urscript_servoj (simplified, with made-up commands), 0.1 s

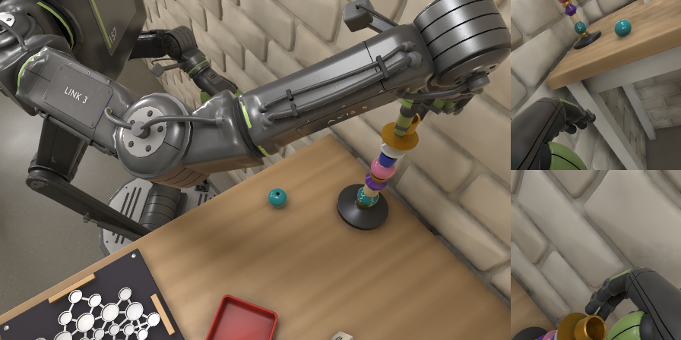R joints 95 33 -62 50 96 -88 -38, 620 -237 1169, -2 -1 -100, 54 84 -2, 30, tips 15 24 125, 24 69 125, 6 69 125, -10 42 56, -22 41 51. L joints -25 3 -31 137 -1 -60 1, 289 -7 862, 16 -28 -95, -87 41 -27, 96, tips 15 12 123, 21 -106 124, 4 -106 125, -13 -107 122, -28 -104 102. Torso joints 456. Base. Camera 434 -613 1553, -6 56 -83, 99 11 1
right: servoj([1.6517, 0.5739, -1.0799, 0.8763, 1.6791, -1.5382, -0.6575])
right: rq_move(176)
right: set_thumb([0.015, 0.024, 0.125])
right: set_index([0.024, 0.069, 0.125])
right: set_middle([0.006, 0.069, 0.125])
right: set_ring([-0.010, 0.042, 0.056])
right: set_little([-0.022, 0.041, 0.051])
left: servoj([-0.4351, 0.0457, -0.5335, 2.3836, -0.0132, -1.0550, 0.0180])
left: rq_move(0)
left: set_thumb([0.015, 0.012, 0.123])
left: set_index([0.021, -0.106, 0.124])
left: set_middle([0.004, -0.106, 0.125])
left: set_ring([-0.013, -0.107, 0.122])
left: set_little([-0.028, -0.104, 0.102])
set_torso([0.456])
set_base([0.000, 0.000, 0.0000])

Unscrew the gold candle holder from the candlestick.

right: servoj([1.6511, 0.6823, -1.1625, 1.1537, 1.5301, -1.3899, -0.1497])
right: rq_move(152)
right: set_thumb([0.016, 0.019, 0.124])
right: set_index([0.024, 0.072, 0.125])
right: set_middle([0.006, 0.073, 0.125])
right: set_ring([-0.010, 0.042, 0.060])
right: set_little([-0.022, 0.041, 0.054])
left: servoj([-0.4374, 0.0475, -0.5328, 2.3793, -0.0126, -1.0477, 0.0181])
set_torso([0.457])
set_base([0.000, 0.000, 0.0001])
